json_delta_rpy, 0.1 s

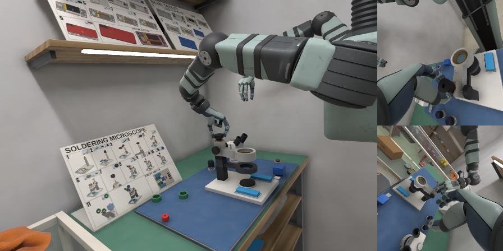R 472 -238 344, -1 0 -100, 9 100 0, 42, tips 13 12 104, 20 67 105, 6 67 105, -8 34 55. L 506 -21 222, 0 0 -100, 68 73 0, 33, tips 13 -16 105, 20 -62 105, 5 -62 106, -8 -36 47. Base. Camera 41 677 420, 65 -74 -18, -76 -65 -11

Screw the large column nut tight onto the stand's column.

{"right": {"grip": 0.52}, "left": {"position": {"x": -0.3, "y": 0.0, "z": -0.5}, "rotation": {"roll": 0.0, "pitch": 0.0, "yaw": 4.6}, "grip": 0.42, "middle": {"middle_x": 0.0, "middle_y": -1.0, "middle_z": -0.4}}}
